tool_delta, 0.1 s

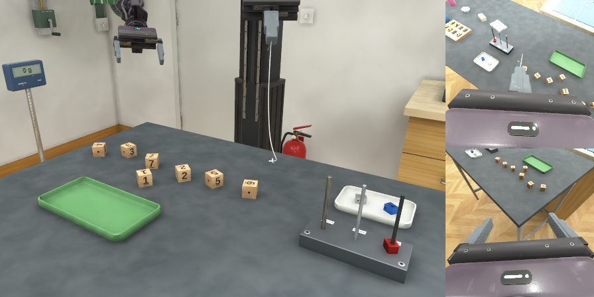R -237 168 1069, 22 52 -82, -94 -10 -31, 110. L 93 72 719, -5 58 -81, -100 0 6, 0. Camera 334, 0 39 92, 100 0 0

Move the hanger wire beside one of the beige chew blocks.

R501501501 L490506499507501495501
